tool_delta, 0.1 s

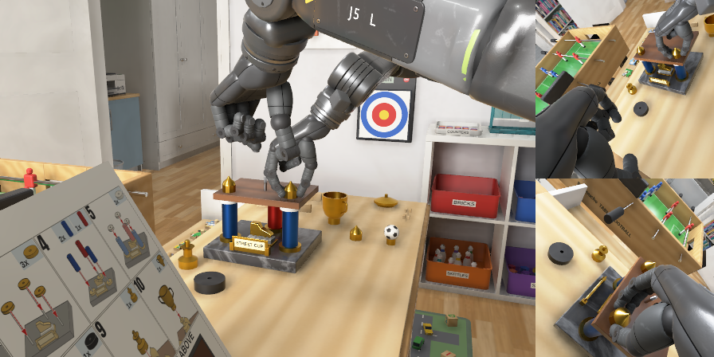R 42 240 849, 0 100 0, -98 0 19, 17, tips 16 30 124, 24 62 125, 7 62 125, -10 43 56, -22 42 51. L 1 125 579, 12 99 8, 53 0 -85, 28, tips 16 -17 107, 16 -76 108, 6 -44 74, -10 -40 66, -21 -39 60. Base. Camera 1125, 0 25 97, 100 0 0

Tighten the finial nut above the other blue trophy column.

R499502499500500559485t502524491i498490497m499488495r500500500l500500500 L500500500500500500499t500500500i500500500m500500500r500500500l500500500 B500500500
